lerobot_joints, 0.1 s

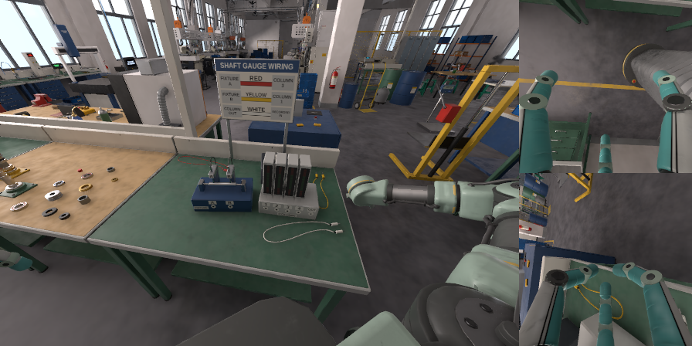R joints 80 87 -105 112 55 -92 -42, 405 -649 145, 33 -69 -64, -27 58 -77, 26, tips 0 -21 146, 18 11 146, -18 11 146. L joints 125 65 -103 112 -115 127 -88, 399 356 358, 0 0 -100, 0 -100 0, 142, tips 0 82 147, 71 -41 147, -71 -41 147. Torso joints 455. Base. Head -24 37. Camera 103 -34 656, 73 -33 -60, -41 -91 0
{"right_j1.pos": 79.6, "right_j2.pos": 86.6, "right_j3.pos": -105.3, "right_j4.pos": 112.3, "right_j5.pos": 54.7, "right_j6.pos": -92.1, "right_j7.pos": -42.3, "right_grip.pos": 18, "right_thumb_x.pos": 0.0, "right_thumb_y.pos": -20.9, "right_thumb_z.pos": 146.4, "right_index_x.pos": 17.9, "right_index_y.pos": 10.5, "right_index_z.pos": 146.5, "right_middle_x.pos": -17.9, "right_middle_y.pos": 10.5, "right_middle_z.pos": 146.5, "left_j1.pos": 125.2, "left_j2.pos": 64.9, "left_j3.pos": -103.4, "left_j4.pos": 112.0, "left_j5.pos": -114.5, "left_j6.pos": 127.1, "left_j7.pos": -87.6, "left_grip.pos": 100, "left_thumb_x.pos": 0.0, "left_thumb_y.pos": 82.0, "left_thumb_z.pos": 146.6, "left_index_x.pos": 71.1, "left_index_y.pos": -41.0, "left_index_z.pos": 146.5, "left_middle_x.pos": -71.1, "left_middle_y.pos": -41.0, "left_middle_z.pos": 146.5, "t1.pos": 455.1, "forward.pos": 0.0, "left.pos": 0.0, "turn_left.pos": 0.0, "pan.pos": -24.3, "tilt.pos": 36.6}

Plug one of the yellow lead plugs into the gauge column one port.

{"right_j1.pos": 79.5, "right_j2.pos": 86.5, "right_j3.pos": -105.3, "right_j4.pos": 112.0, "right_j5.pos": 54.7, "right_j6.pos": -91.8, "right_j7.pos": -42.4, "right_grip.pos": 18, "right_thumb_x.pos": 0.0, "right_thumb_y.pos": -21.0, "right_thumb_z.pos": 146.1, "right_index_x.pos": 18.1, "right_index_y.pos": 10.7, "right_index_z.pos": 146.6, "right_middle_x.pos": -18.1, "right_middle_y.pos": 10.7, "right_middle_z.pos": 146.6, "left_j1.pos": 125.1, "left_j2.pos": 64.7, "left_j3.pos": -103.4, "left_j4.pos": 111.9, "left_j5.pos": -114.5, "left_j6.pos": 127.1, "left_j7.pos": -87.5, "left_grip.pos": 100, "left_thumb_x.pos": 0.0, "left_thumb_y.pos": 82.0, "left_thumb_z.pos": 146.6, "left_index_x.pos": 71.1, "left_index_y.pos": -41.1, "left_index_z.pos": 146.5, "left_middle_x.pos": -71.1, "left_middle_y.pos": -41.0, "left_middle_z.pos": 146.5, "t1.pos": 455.2, "forward.pos": -21.9, "left.pos": -55.6, "turn_left.pos": 5.9, "pan.pos": -24.3, "tilt.pos": 36.6}
